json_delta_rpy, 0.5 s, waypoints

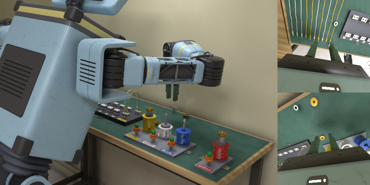R 526 -138 129, 5 0 -100, -14 -99 -1, 32. L 360 365 161, -1 0 -100, 0 -100 0, 39. Base. Camera -641 -1011 605, 70 64 -30, 68 -73 3

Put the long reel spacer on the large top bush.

{"right": {"position": {"x": 113.1, "y": 67.5, "z": -43.9}, "rotation": {"roll": -0.3, "pitch": -2.6, "yaw": 7.2}}, "left": {"position": {"x": 0.1, "y": 0.0, "z": -0.1}, "rotation": {"roll": -0.1, "pitch": -0.1, "yaw": 0.0}}}
